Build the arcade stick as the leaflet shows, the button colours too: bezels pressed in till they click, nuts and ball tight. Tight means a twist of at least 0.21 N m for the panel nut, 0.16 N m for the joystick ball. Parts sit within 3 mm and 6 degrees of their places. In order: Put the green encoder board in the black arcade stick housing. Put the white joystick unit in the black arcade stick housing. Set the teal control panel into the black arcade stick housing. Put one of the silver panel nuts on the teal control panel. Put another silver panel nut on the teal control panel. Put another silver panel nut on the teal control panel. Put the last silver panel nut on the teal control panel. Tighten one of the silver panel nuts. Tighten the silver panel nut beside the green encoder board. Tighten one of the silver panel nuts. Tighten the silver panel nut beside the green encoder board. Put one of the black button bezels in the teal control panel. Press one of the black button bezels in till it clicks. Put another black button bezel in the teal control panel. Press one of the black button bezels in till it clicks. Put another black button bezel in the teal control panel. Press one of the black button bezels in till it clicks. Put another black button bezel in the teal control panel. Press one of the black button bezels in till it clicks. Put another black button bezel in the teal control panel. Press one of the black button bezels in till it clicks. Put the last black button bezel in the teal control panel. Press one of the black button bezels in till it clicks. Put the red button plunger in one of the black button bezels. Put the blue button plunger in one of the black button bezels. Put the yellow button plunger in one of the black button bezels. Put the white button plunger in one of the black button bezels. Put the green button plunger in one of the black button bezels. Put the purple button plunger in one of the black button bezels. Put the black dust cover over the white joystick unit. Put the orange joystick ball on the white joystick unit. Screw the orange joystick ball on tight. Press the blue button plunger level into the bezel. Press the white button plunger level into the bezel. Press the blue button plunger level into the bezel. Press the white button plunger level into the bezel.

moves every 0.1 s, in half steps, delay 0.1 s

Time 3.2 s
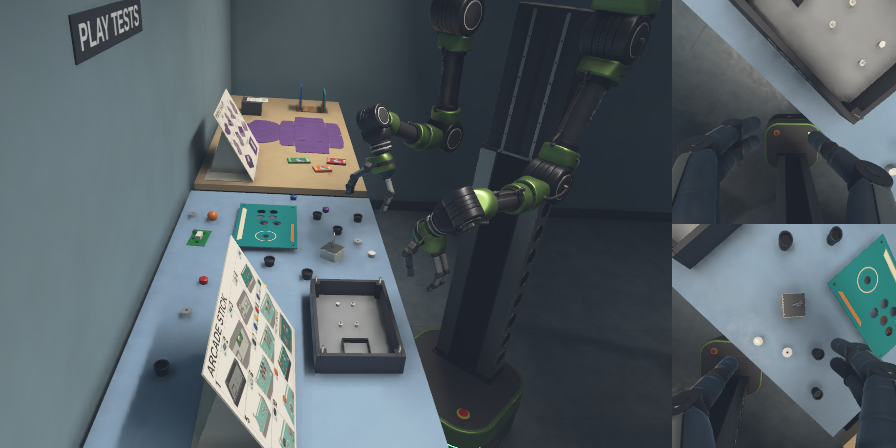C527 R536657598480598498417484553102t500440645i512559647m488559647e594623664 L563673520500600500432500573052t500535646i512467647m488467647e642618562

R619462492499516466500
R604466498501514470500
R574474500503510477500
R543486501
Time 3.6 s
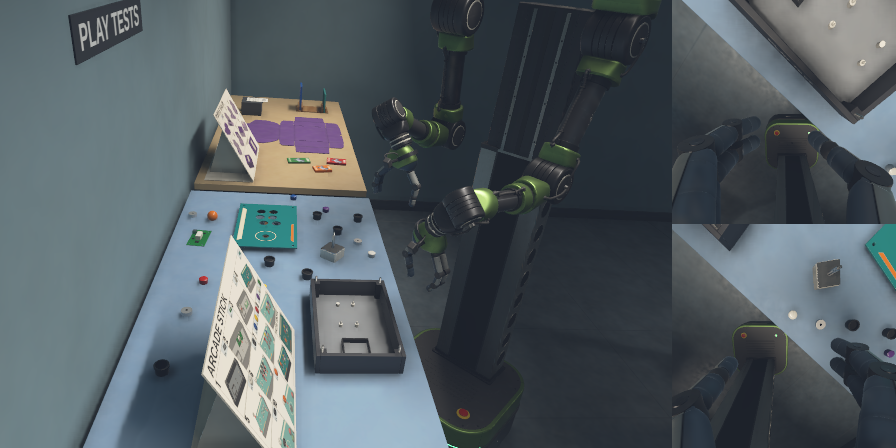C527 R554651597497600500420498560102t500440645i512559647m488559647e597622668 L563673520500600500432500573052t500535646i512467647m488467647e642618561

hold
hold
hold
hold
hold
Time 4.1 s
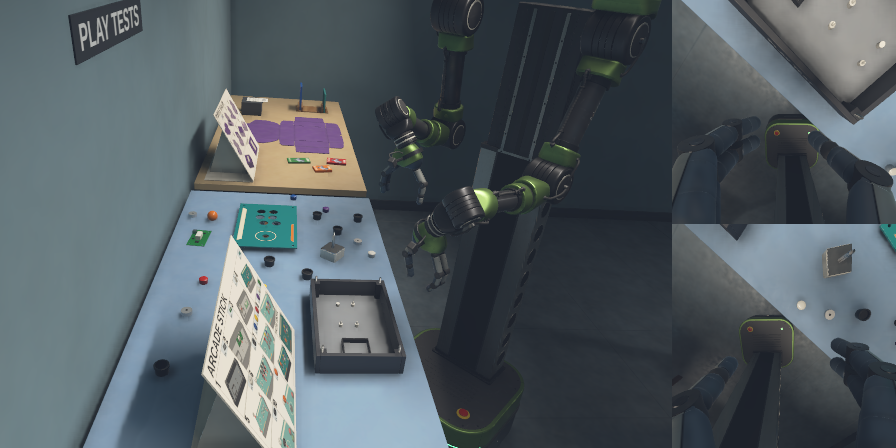C527 R556651597500600500421500561102t500440645i512559647m488559647e597622669 L563673520500600500432500573052t500535646i512467647m488467647e642618561

hold
R503498502 L503498502
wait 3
B500500499
B503500494
B509501486
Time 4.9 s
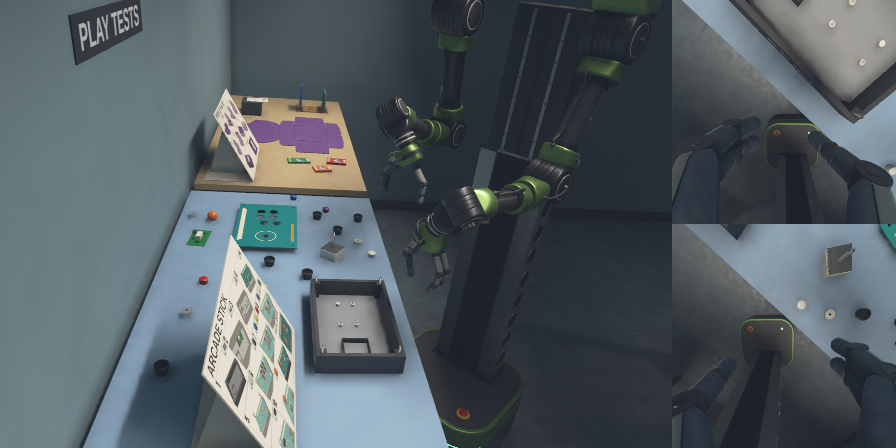C527 R556651598500600500421500561102t500440645i512559647m488559647e597622669 L562673520500600500432500574052t500535646i512467647m488467647e642618561

B515501476
B521501466
B527501456
B532501447
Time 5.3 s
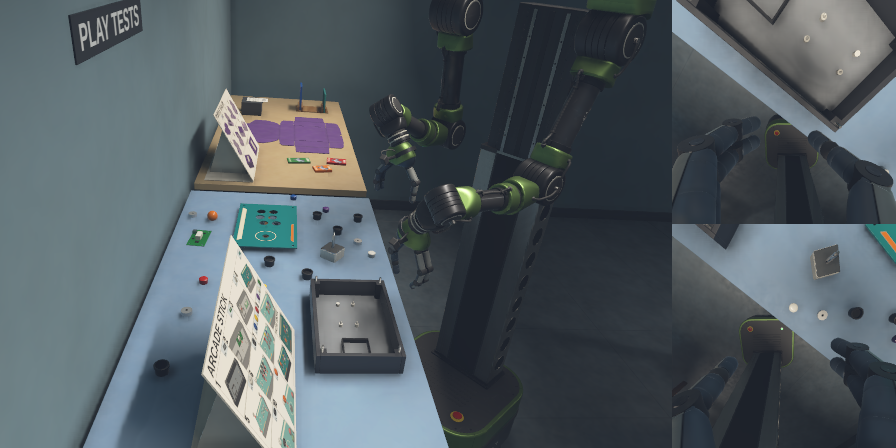C527 R548651600500600500427500568102t500440645i512559647m488559647e595622666 L548673522500600500439500580052t500535646i512467647m488467647e630618555

B536501439
B540500432
L502498504 B544500426
B547500421
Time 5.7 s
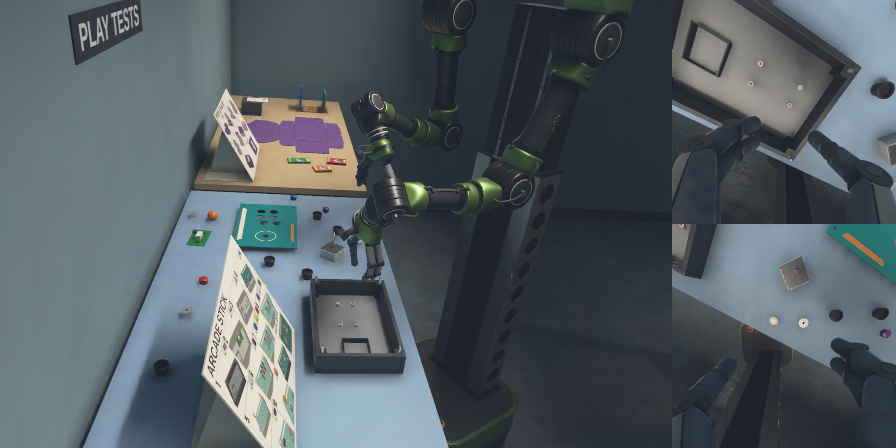C527 R532651605500600500441500581102t500440645i512559647m488559647e591622662 L517673529500600500455500589052t500535646i512467647m488467647e605618547

B550500418
B551500415
B552500414
B551500414
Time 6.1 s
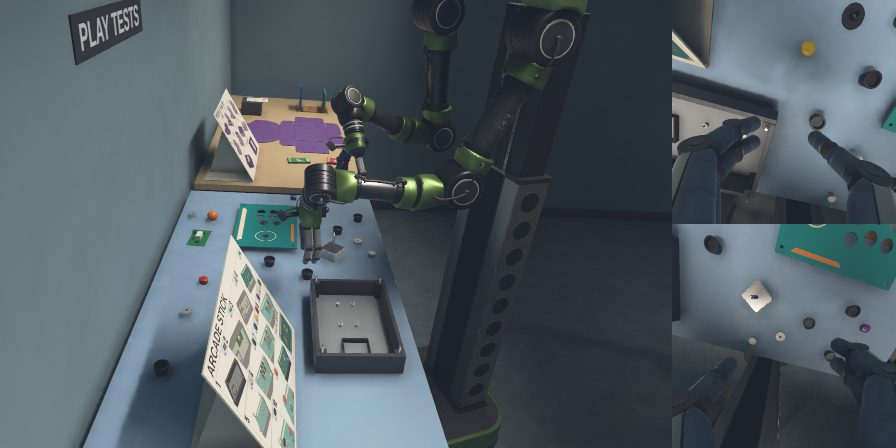C527 R513651617500600500462500592102t500440645i512559647m488559647e585622659 L481674547500600500478500598052t500535646i512467647m488467647e571618543

B551500415
B549500417
B547500421
B544500427
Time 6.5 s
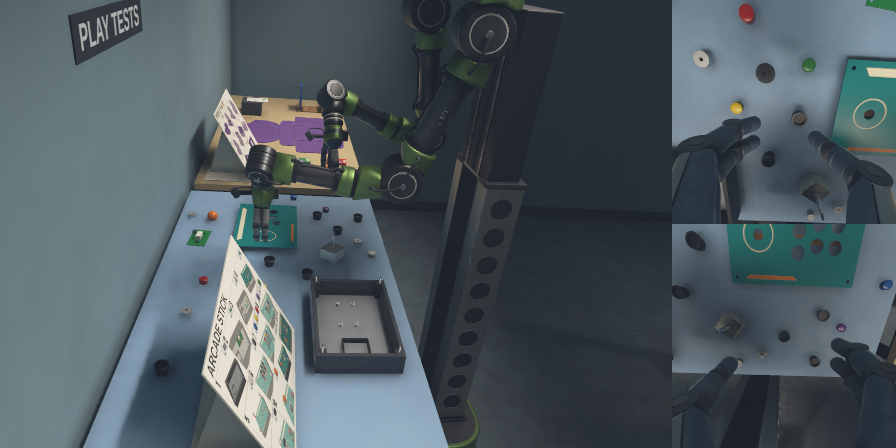C527 R501651631500600500482500598102t500440645i512559647m488559647e580622657 L454673569500600500499500600052t500535646i512467647m488467647e545618546

B541500433
B536501439
B531501447
B526501456
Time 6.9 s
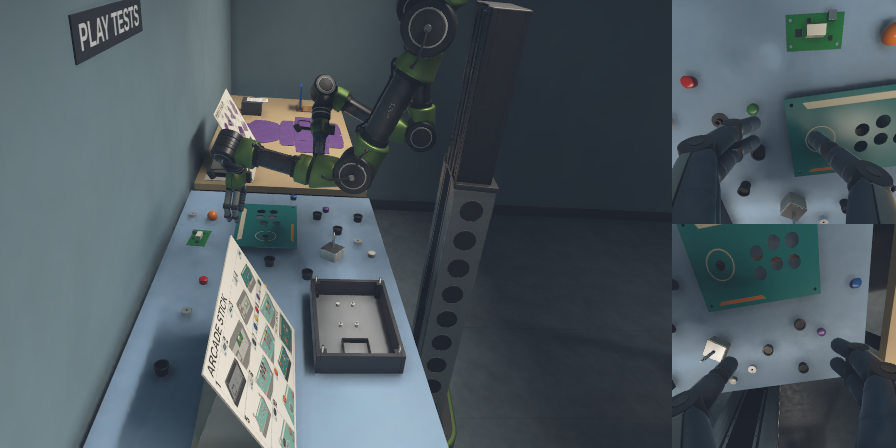C527 R490651647501600500502500600102t500440645i512559647m488559647e573622656 L433674595500600500519500598052t500535646i512467647m488467647e514618556

R506498499 B521501466
B515501475
B509500485
hold
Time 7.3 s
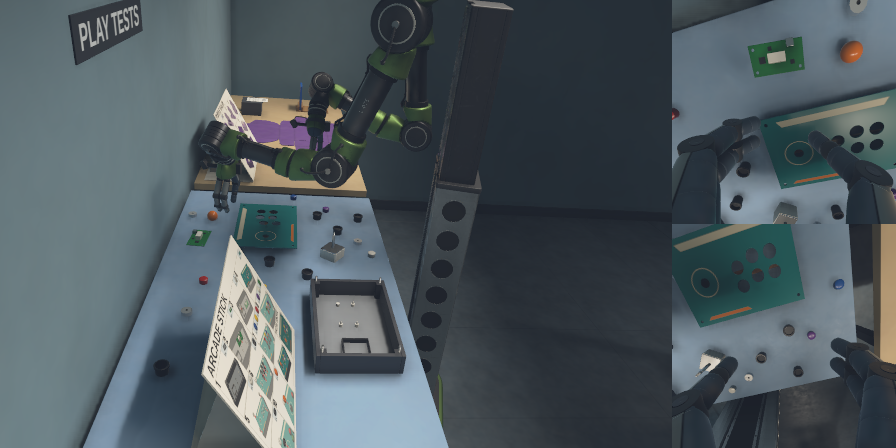C527 R488651654500600500510500600102t500440645i512559647m488559647e571622656 L426673607500600500526500596052t500535646i512467647m488467647e504618561

hold
hold
hold
hold
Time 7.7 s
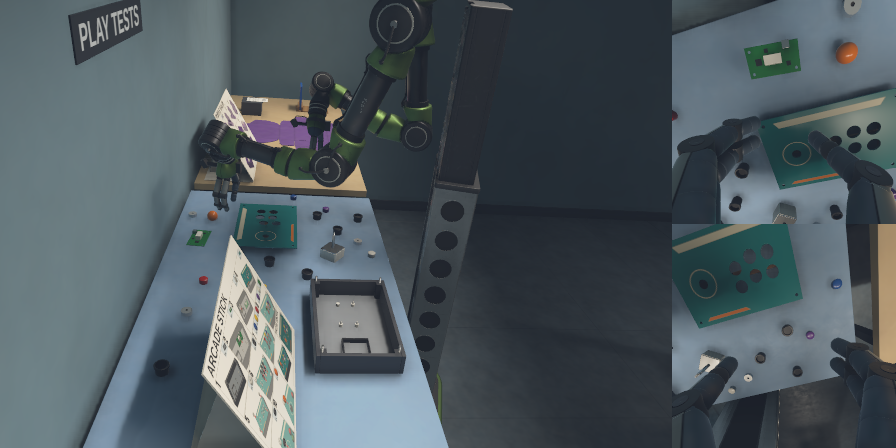C527 R488651654500600500510500600102t500440645i512559647m488559647e570622656 L427673607500600500527500596052t500535646i512467647m488467647e503618561

hold
L483514499500492500500
L468532498500486500500
L443554495500480500500
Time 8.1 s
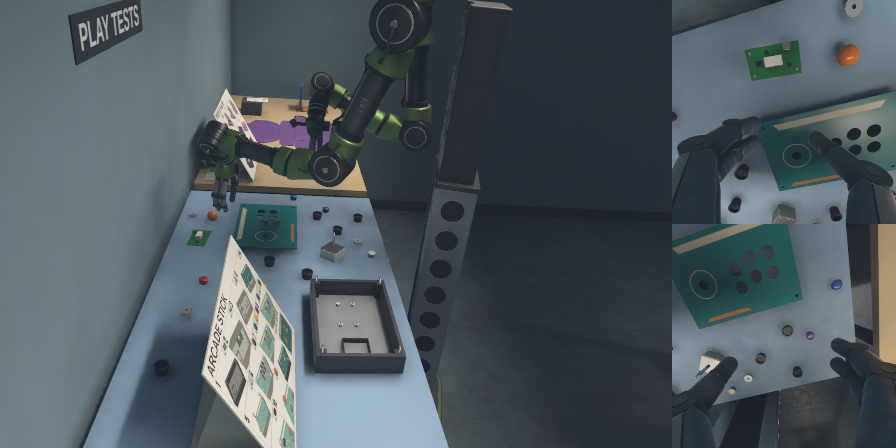C527 R488651654500600500510500600102t500440645i512559647m488559647e570622656 L425674607500600500525500597052t500535646i512467647m488467647e503618561

L425570494500478500500
L413578494500476500500
L413578494499476502500
L427566495499476502500
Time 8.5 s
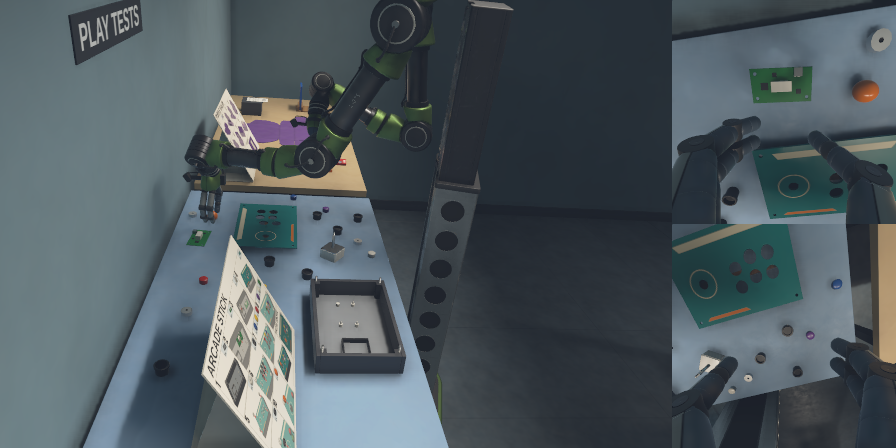C527 R488651654500600500510500600102t500440645i512559647m488559647e570622656 L411687606501600500511500599052t500535646i512467647m488467647e489612564

L444550496500478503500
L470528496500484503500
L487512497
hold
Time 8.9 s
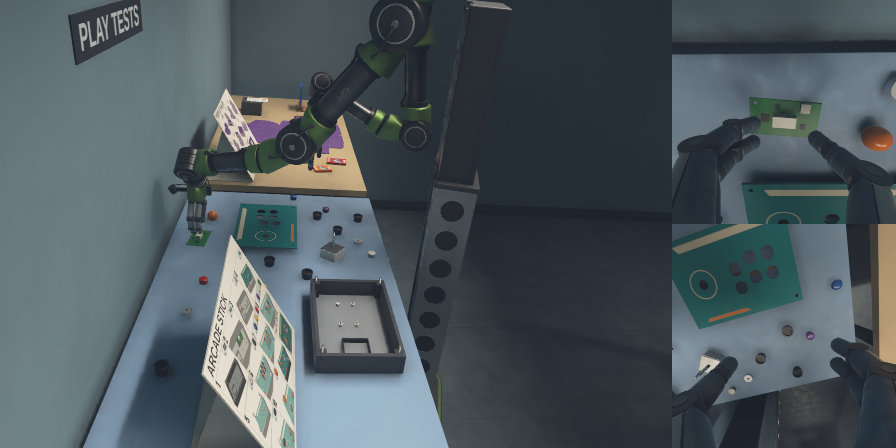C527 R488651654500600500510500600102t500440645i512559647m488559647e570622656 L404694606501600500501500600052t500535646i512467647m488467647e481607566

hold
hold
hold
hold
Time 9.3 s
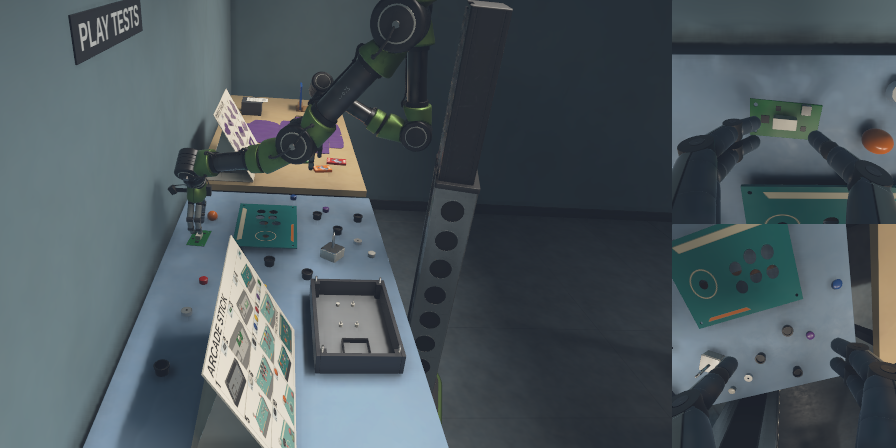C527 R488651654500600500510500600102t500440645i512559647m488559647e570622656 L403694606500600500501500600052t500535646i512467647m488467647e481606566

hold
L502498501
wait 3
L502514501t500496500i500504500m500504500
L500532503t500495500i500505500m500505500
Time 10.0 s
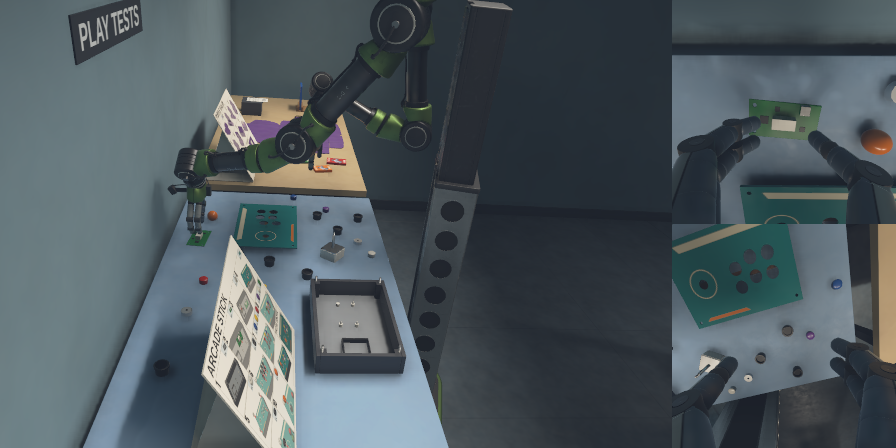C527 R488651654500600500510500600102t500440645i512559647m488559647e570622656 L403694606500600500501500600052t500535646i512467647m488467647e481606566

L502542501t500495500i500505500m500505500
L502538501t500495500i500505500m500505500
L503524500t500495500i500505500m500505500
Lt500495500i500505500m500505500
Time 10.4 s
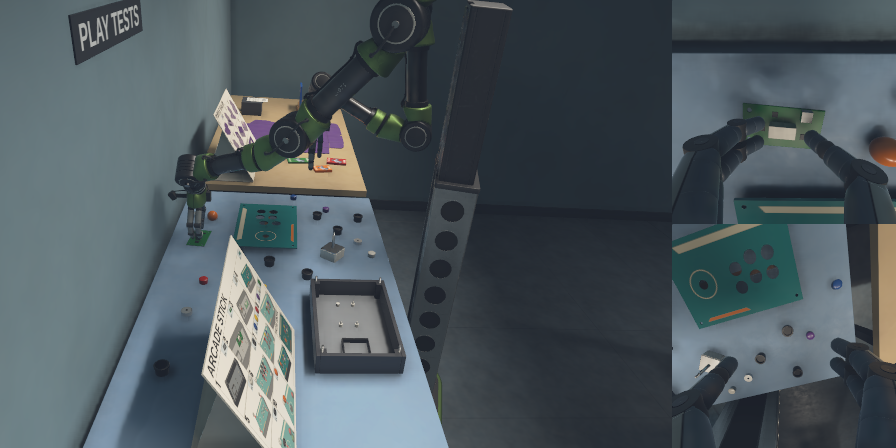C527 R488651654500600500510500600102t500440645i512559647m488559647e570622656 L403700606500600500501500600042t500530646i512471647m488471647e476603567

Lt500495500i500505500m500505500
Lt500495500i500505500m500505500
Lt500495500i500505500m500505500
Lt500498500i500505500m500505500
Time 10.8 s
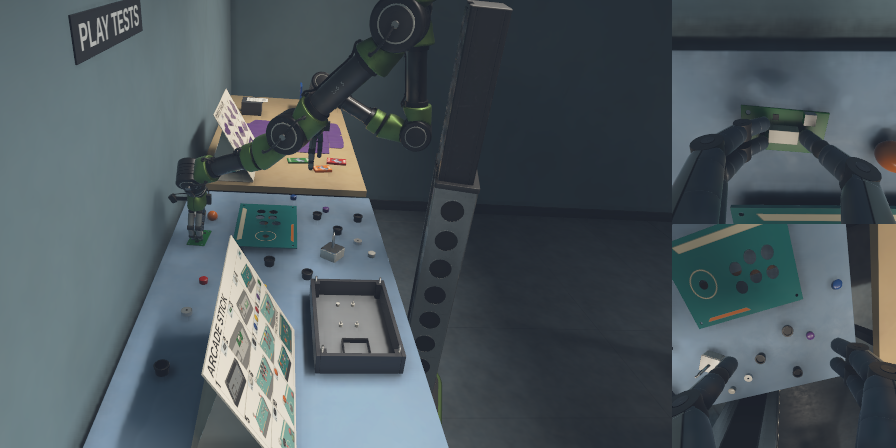C527 R488651654500600500510500600102t500440645i512559647m488559647e570622656 L403702606500600500501500600029t500524646i512478647m488477647e475601568

Li500501499m500502499
Lt500493497i500505498m500505498
Lt500487495i500508497m500509497
Lt500484494i500511496m500512496
L504496498
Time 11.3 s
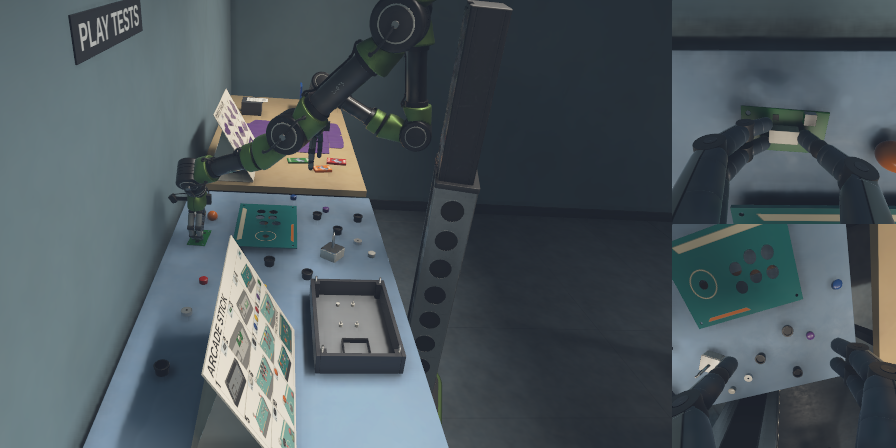C527 R488651654500600500510500600102t500440645i512559647m488559647e570622656 L403702606500600500501500600026t500522645i512479646m488478647e475601568

Li500511497m500513496
Li500509498
Lt500490497i500502500m500513496
Lt500492498i500499501m500512497
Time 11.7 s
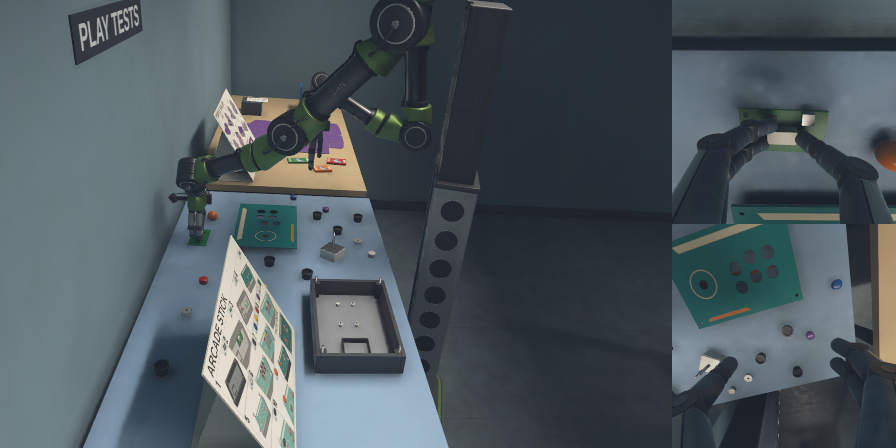C527 R488651654500600500510500600102t500440645i512559647m488559647e570622656 L403701606500600500501500600022t500520644i512485645m488477647e475602568

hold
hold
L501482498m500512496
L505468497
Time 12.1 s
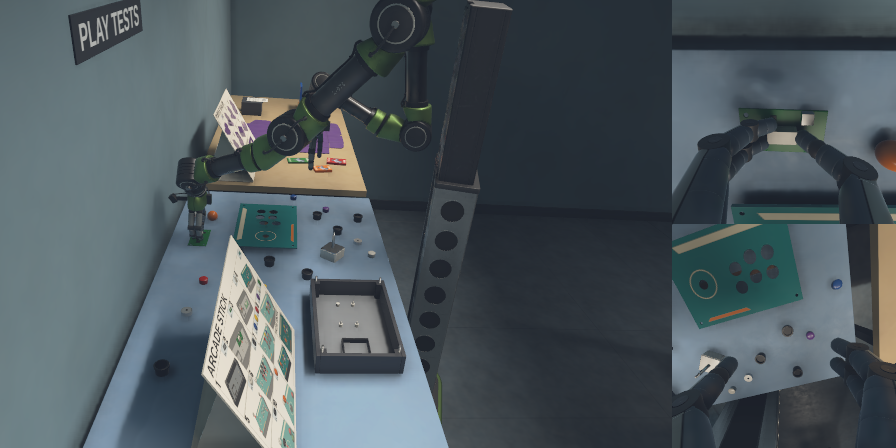C527 R488651654500600500510500600102t500440645i512559647m488559647e570622656 L403701606500600500501500600023t500521645i512484646m488477647e475602568

L522454482500502500500
L546448465500504500500
L570448444500506500500t500491497i500501499m500513496
L589450430500506500500t500490497i500502499m500514496
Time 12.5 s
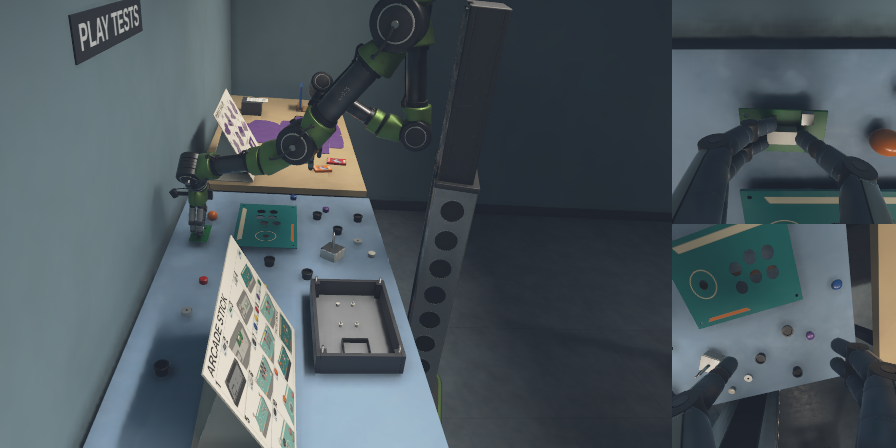C527 R488651654500600500510500600102t500440645i512559647m488559647e570622656 L407695603500600500502500600023t500520645i512484646m488477647e488611563

L598456422500506500500t500488496i500503499m500515495
L603464419501506498500i500504499m500516495
L604470417500506497500t500487496m500517495
L604476417500506497500
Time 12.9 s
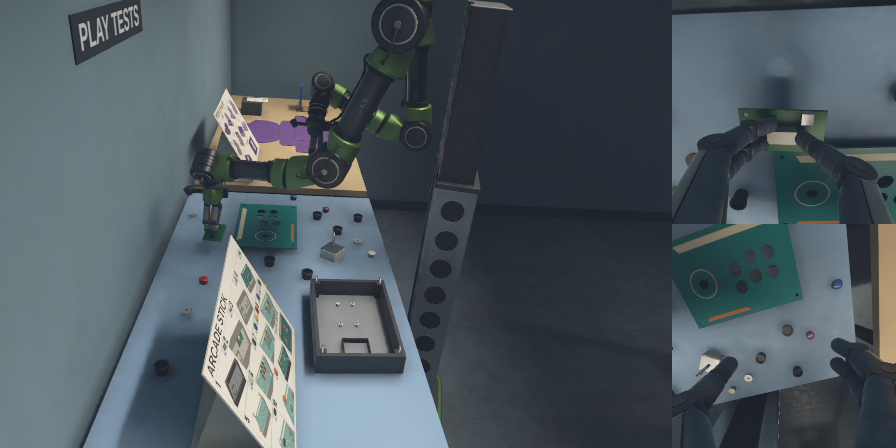C527 R488651654500600500510500600102t500440645i512559647m488559647e570622656 L420688592499600500505500600022t500520645i512484645m488477647e503619557

L604480417498506499500
L606484418500506500500
L607486417500506500500
L607490417498506499500m500518494
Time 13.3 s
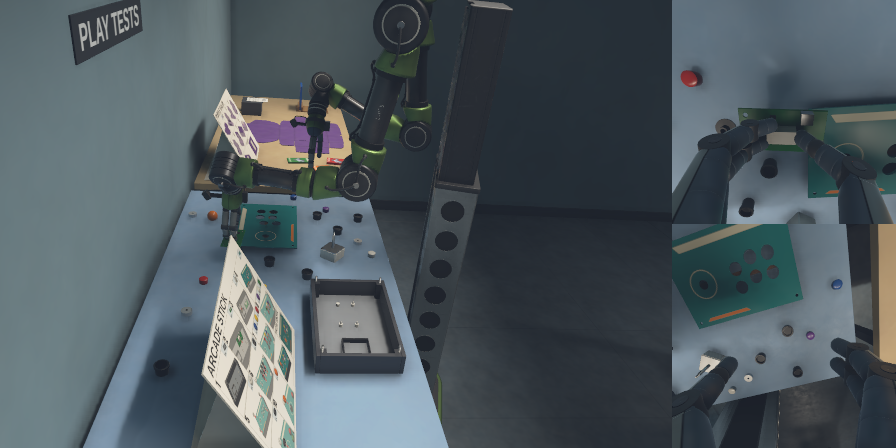C527 R488651654500600500510500600102t500440645i512559647m488559647e570622656 L439684577500600501509500600022t500520645i512484645m488477647e526624551

L606492415498506499500
L604494417498508499500
L598496422
L590498429498506499500
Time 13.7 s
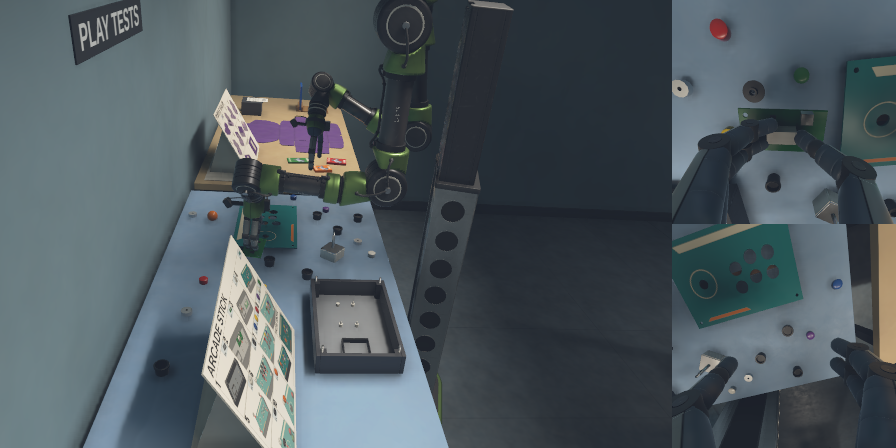C527 R488651654500600500510500600102t500440645i512559647m488559647e570622656 L456683563499600501512500599022t500520645i512485645m488477647e542623551

L573498443498506499500
L558500456498506499500
L539500470498508499500
L527500478t500490497i500501500m500517494
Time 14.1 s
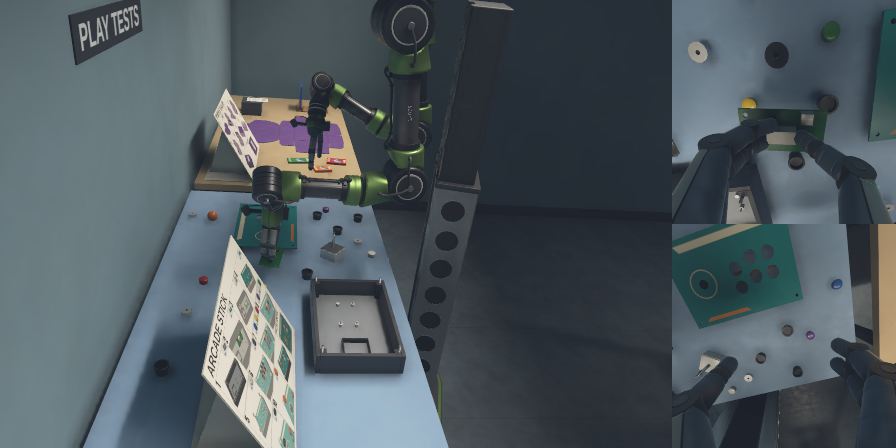C527 R488651654500600500510500600102t500440645i512559647m488559647e570622656 L468683554500600500515500599022t500520645i512485645m488477647e550622554

Lt500492498i500499501m500515495
hold
hold
hold
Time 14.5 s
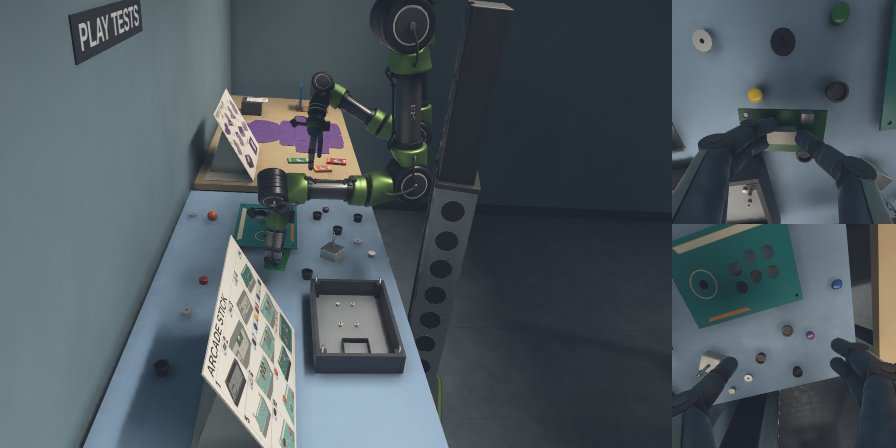C527 R488651654500600500510500600102t500440645i512559647m488559647e570622656 L470683552500600500518500598023t500520645i512484646m488477647e551622555

hold
hold
hold
L500500500
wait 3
R503498500 L503498500
R503488500e500490500 L503488500e500490500
R503474500e500474500 L503474500e500474500
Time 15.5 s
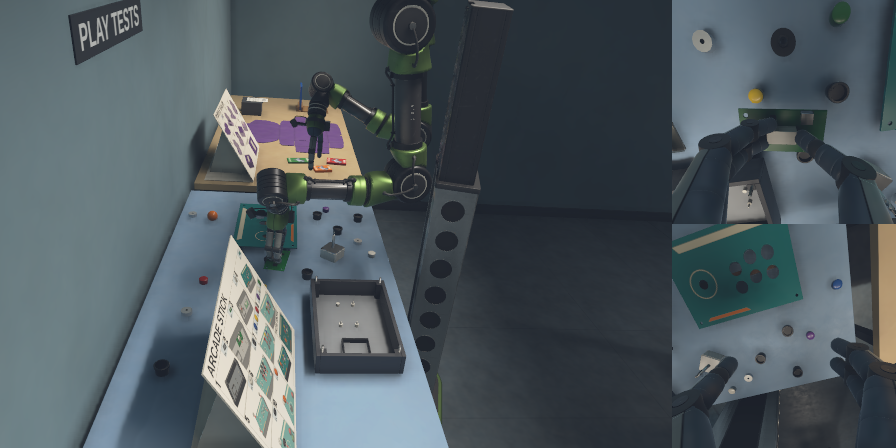C527 R488651654500600500510500600102t500440645i512559647m488559647e570622656 L470683552500600500518500598023t500520645i512484646m488477647e550622555

R503460500e500460500 L503460500e498460499
R502458501e500456500 L502458501e498456499
R503470500e500468500 L502468501e498468499
hold
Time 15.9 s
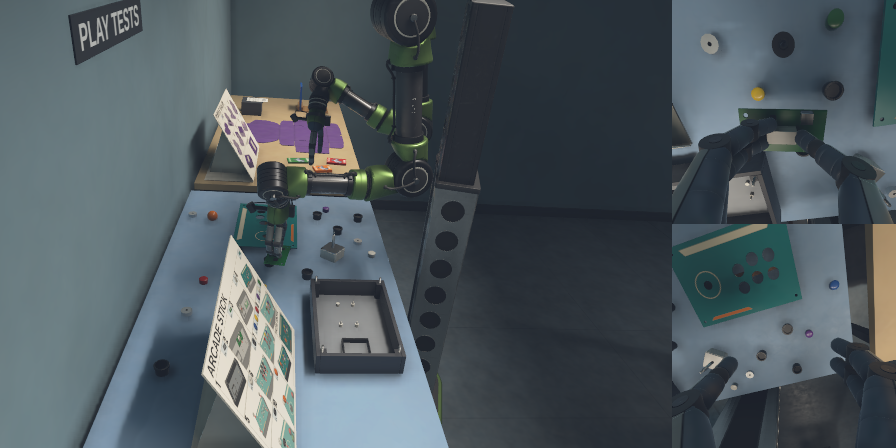C527 R488645654500600500510500600102t500440645i512559647m488559647e570616656 L470677552500600500518500598023t500520645i512484646m488477647e550616555

L501494498
hold
hold
hold
B498501502
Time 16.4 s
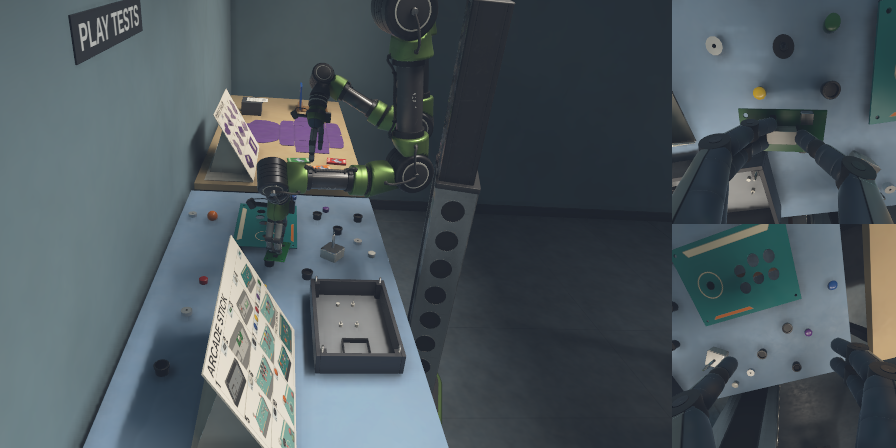C527 R488644654500600500510500600102t500440645i512559647m488559647e570615656 L470676552500600500518500598023t500520645i512484646m488477647e550615555

B489504513
B474508531
B459512549
B449514560
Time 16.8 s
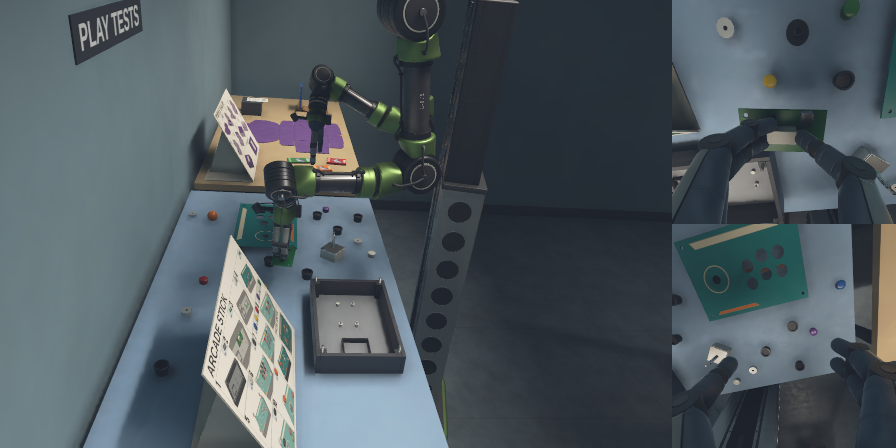C527 R491645644501600500502500600102t500440645i512559647m488559647e575615652 L481676542501600499510501599023t500520645i512484646m488477647e563615550

B445516564
B448515560
R495500503 B458512550
B474507533
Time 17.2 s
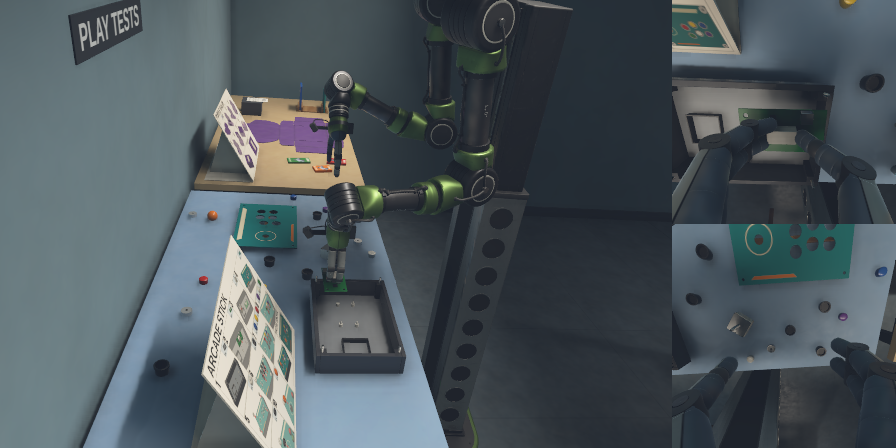C527 R508643621499600501486499599102t500440645i512559647m488559647e585615644 L515676518499600500493499600023t500520645i512484646m488477647e591615541

hold
hold
hold
hold
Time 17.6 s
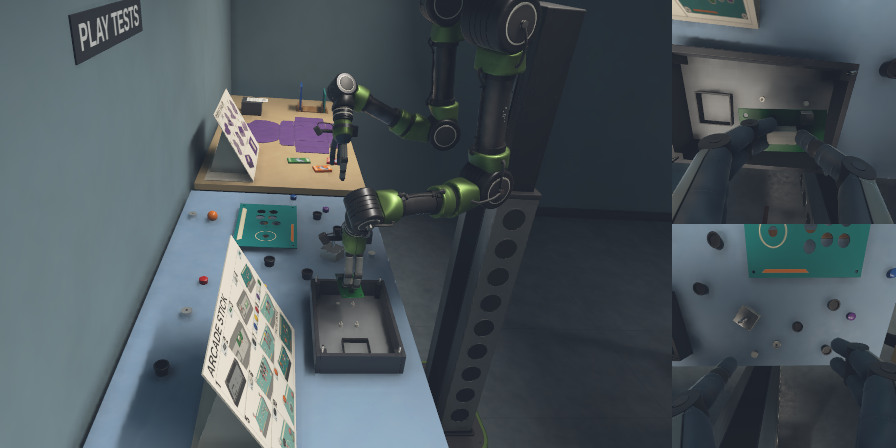C527 R507644620501600500483500599102t500440645i512559647m488559647e586615644 L516676517500600500491500600023t500520645i512484646m488477647e594615541

hold
hold
hold
hold
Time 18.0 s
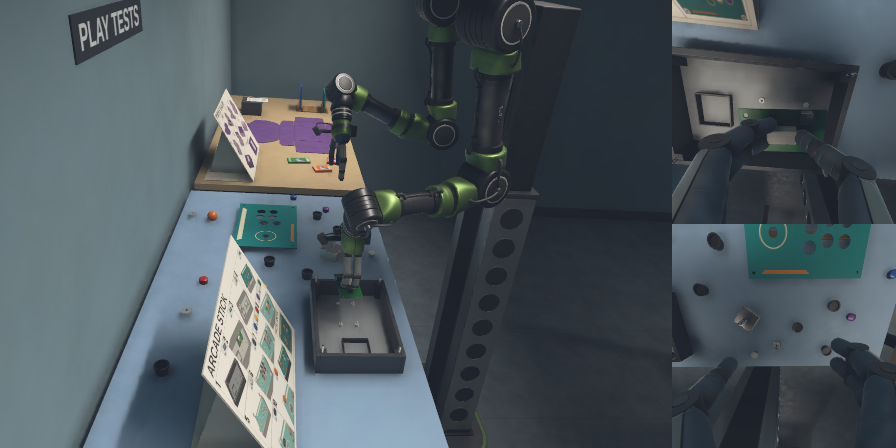C527 R509643619500600500483500599102t500440645i512559647m488559647e587615644 L518676517500600500491500600023t500520645i512484646m488477647e594615541

hold
hold
hold
hold
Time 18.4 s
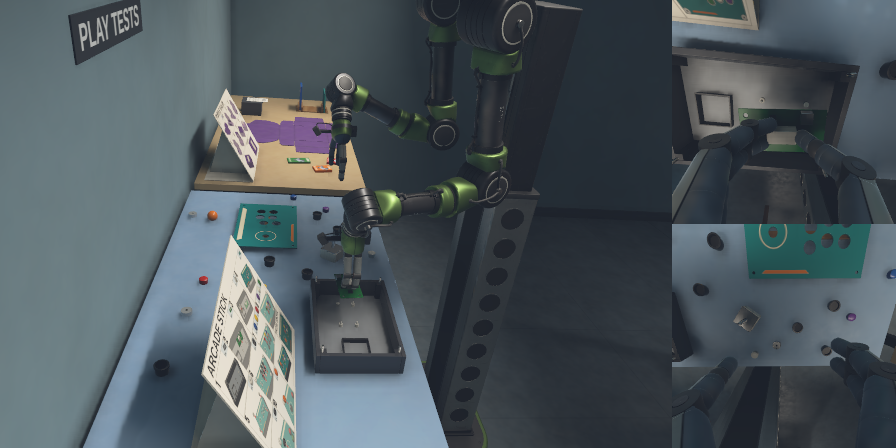C527 R507644620500600500483500599102t500440645i512559647m488559647e586615644 L517676517500600500491500600023t500520645i512484646m488477647e594615541

hold
L506516499
L506536502
L505548504
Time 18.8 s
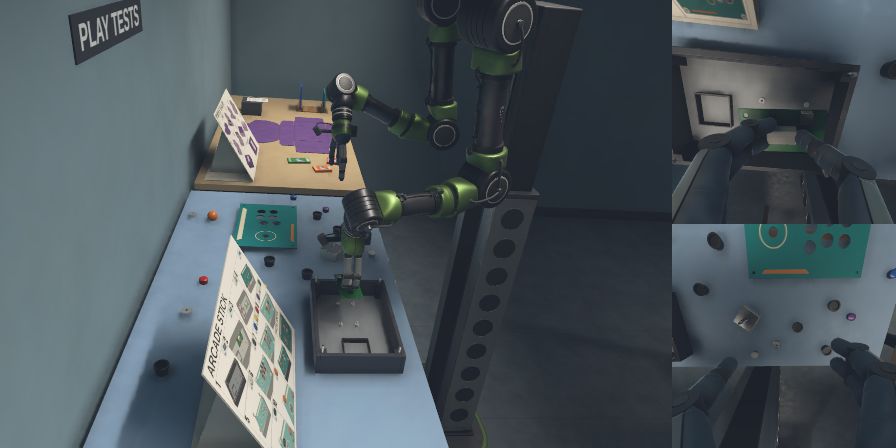C527 R508644620500600500483500599102t500440645i512559647m488559647e586615644 L517678517500600500491500600023t500520645i512484646m488477647e594615541

L503544502
L503534502
L503524500
L504514501
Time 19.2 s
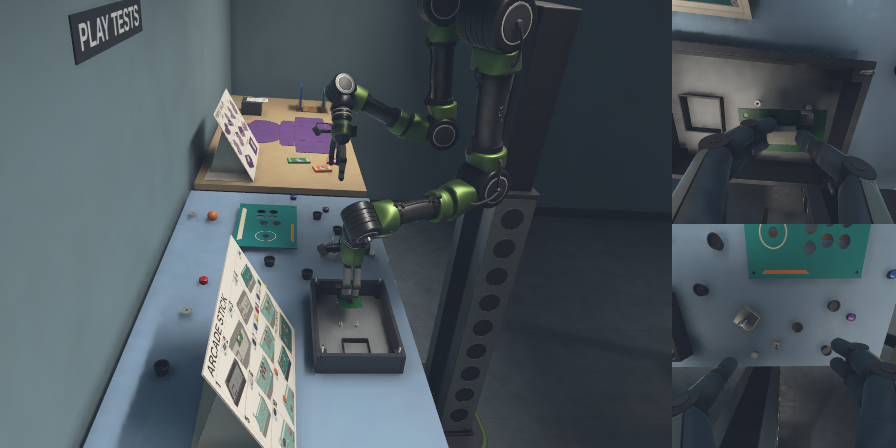C527 R508644620500600500483500599102t500440645i512559647m488559647e586615644 L518685517500600500491500600023t500520645i512484646m488477647e594615541

hold
hold
hold
hold
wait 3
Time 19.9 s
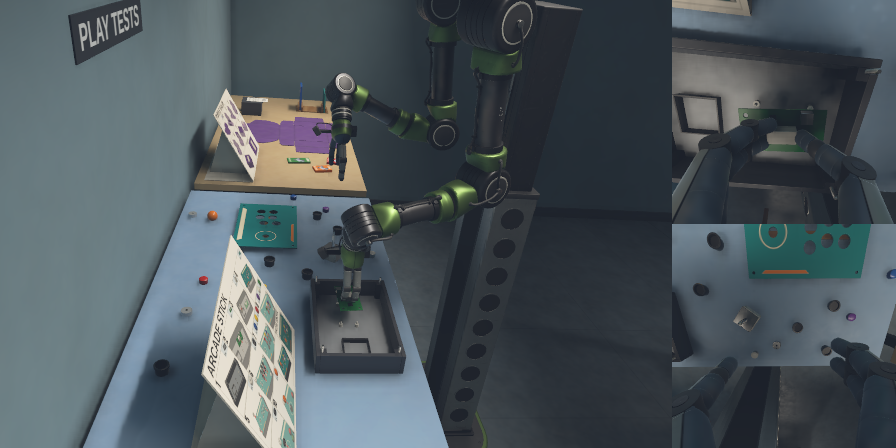C527 R508644620500600500483500599102t500440645i512559647m488559647e586615644 L518686517500600500491500600023t500520645i512484646m488477647e594615541

L503518500500508500500
L506536499500514500500
L506546499500514500500
L506542499500510500500
L503532500
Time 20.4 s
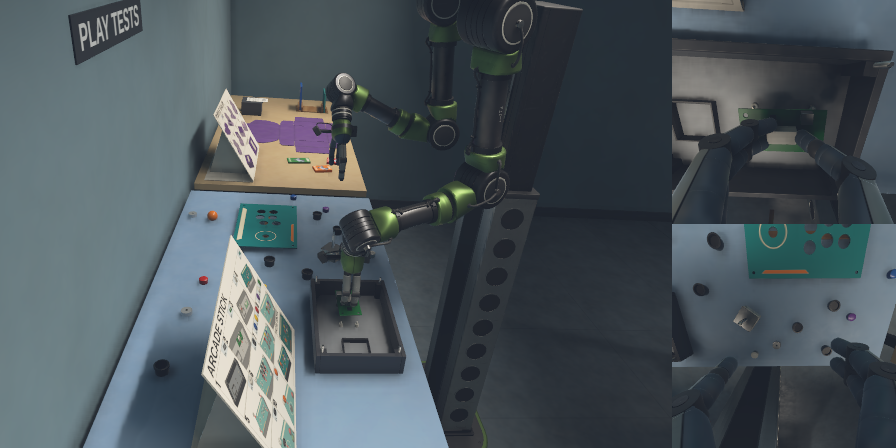C527 R508644620500600500483500599102t500440645i512559647m488559647e586615644 L518691517500600500497500600023t500520645i512484646m488477647e592616540

L503524500
L502518501
L502514501
L502512501
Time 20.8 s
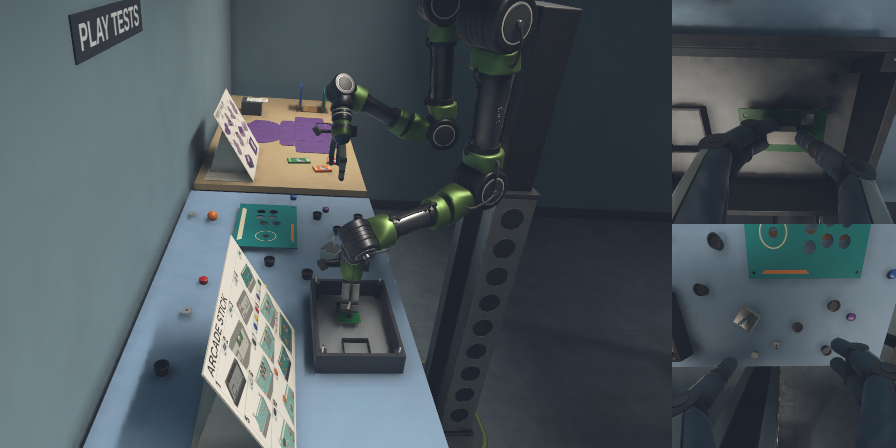C527 R508644620500600500483500599102t500440645i512559647m488559647e586615644 L519695517500600500499500600023t500520645i512484646m488477647e591616539

L503512500
hold
hold
L500500500
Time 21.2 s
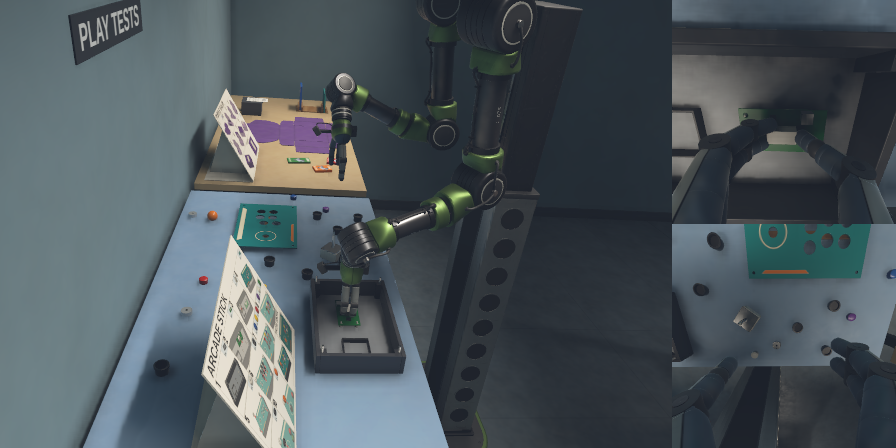C527 R508644620500600500483500599102t500440645i512559647m488559647e586615644 L519697517500600500499500600023t500520645i512484646m488477647e591616539

hold
hold
Lt500496499m500508498
Lt500500499m500500501
Lt500502500i500498500m500498500
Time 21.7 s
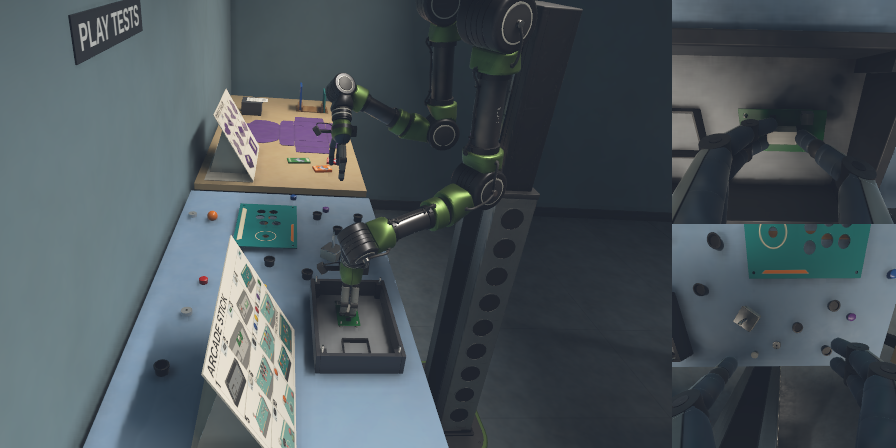C527 R508644620500600500483500599102t500440645i512559647m488559647e586615644 L518697517500600500498500600024t500521645i512484646m488477647e591616539

Lt500503500i500497500m500497500
Lt500503500i500495500m500496499
Lt500507500i500488500m500493499
Lm500496499
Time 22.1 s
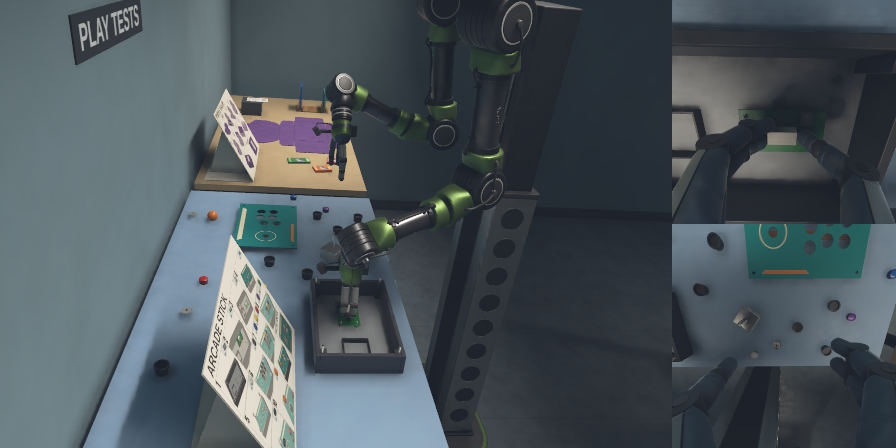C527 R508644620500600500483500599102t500440645i512559647m488559647e586615644 L518697517500600500499500600030t500524645i512481646m488474647e591616539

Li500492501m500498500
hold
Lt500501500m500501500
Li500499500
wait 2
L503476500t500509500i500491500m500492500
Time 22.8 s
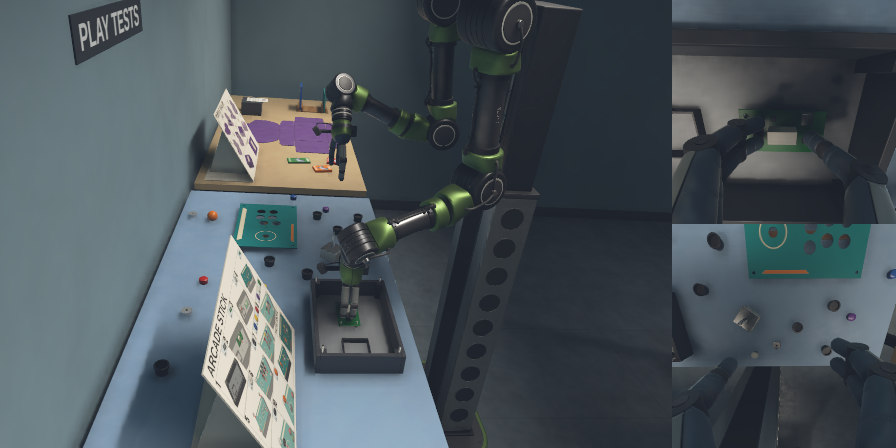C527 R508644620500600500483500599102t500440645i512559647m488559647e586615644 L518697517500600500498500600042t500530645i512471647m488471646e591616539

L503454505500502500500t500517500i500483500m500483500
L506442525502510501500t500518500i500482500m500482500
L510446552500522500500
L513456580500530500500
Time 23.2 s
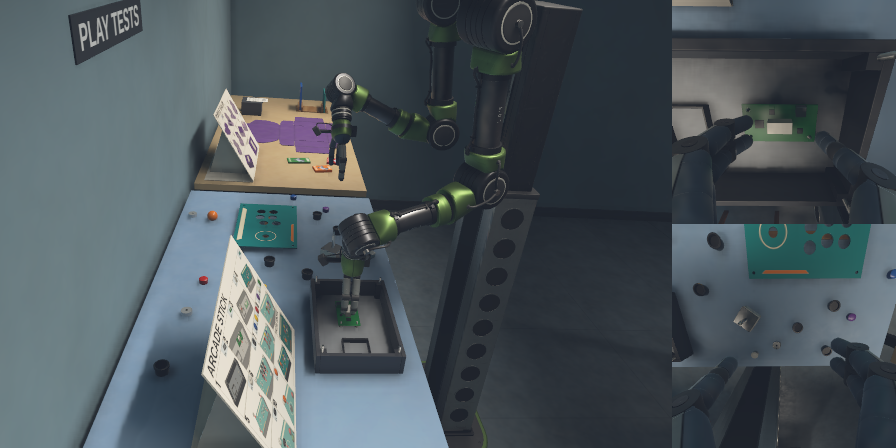C527 R508644619500600500483500599102t500440645i512559647m488559647e586615644 L519690520500600500503500600075t500547645i512454647m488454647e594615540

L517464598500534500500
L518472609502534501500
L519478615502534501500
L519484617502534501500
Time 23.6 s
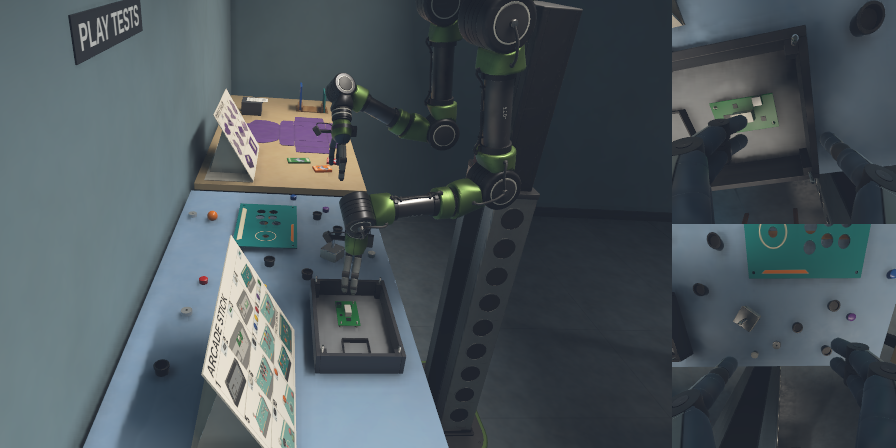C527 R508644620500600500483500599102t500440645i512559647m488559647e586615644 L521685537500600499522501598079t500549645i512452647m488452646e601614537

L519488617503534500500
L520492616503534500500
L517494611503534500500
L515496594503534500500
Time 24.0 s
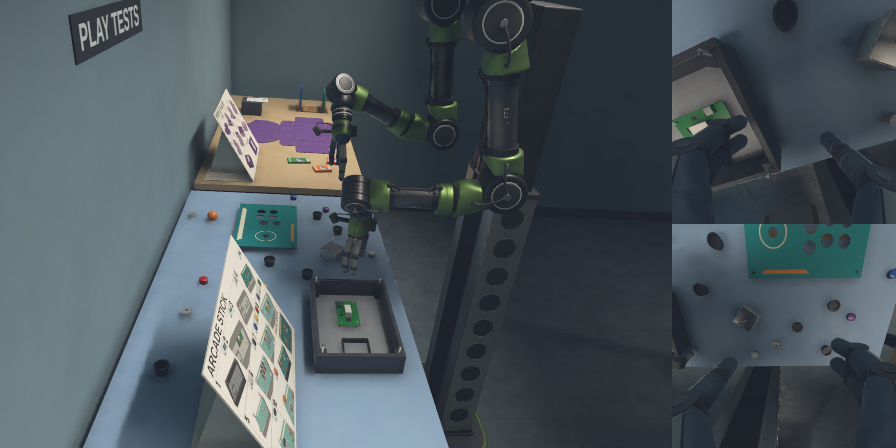C527 R508644620500600500483500599102t500440645i512559647m488559647e586615644 L524683556500600499540501591079t500549645i512452647m488452646e602614529

L511498570503532500500
L508500542503522500500
L504500521
hold
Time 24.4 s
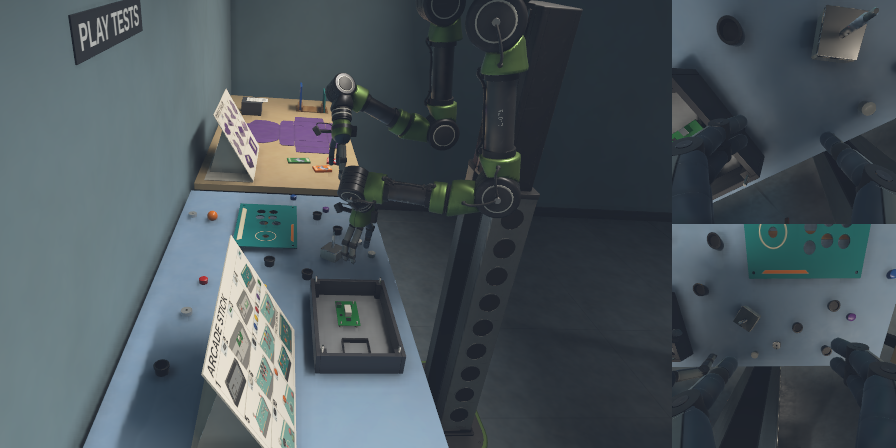C527 R508644620500600500483500599102t500440645i512559647m488559647e586615644 L526683565500600500553500585079t500549645i512452647m488452646e599615527

hold
hold
hold
B502496500
B507486500
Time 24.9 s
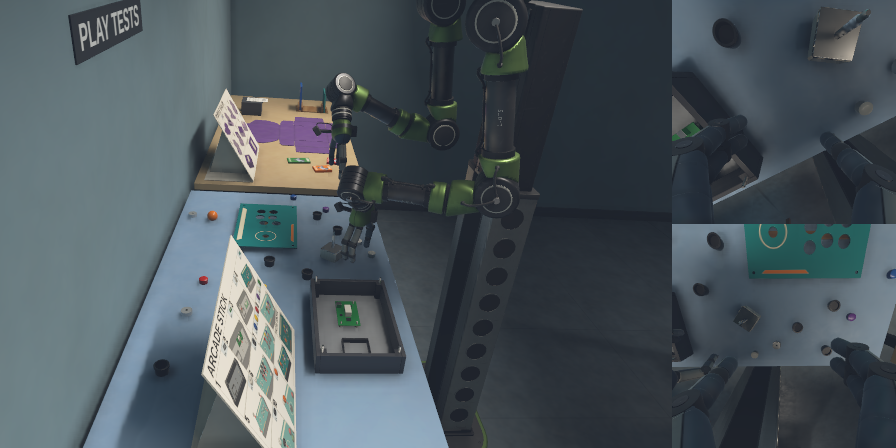C527 R508644620500600500483500599102t500440645i512559647m488559647e586615644 L526683565500600501553500585079t500549645i512452647m488452646e598615527

B514471500
B520459500
B524451501
B525450501
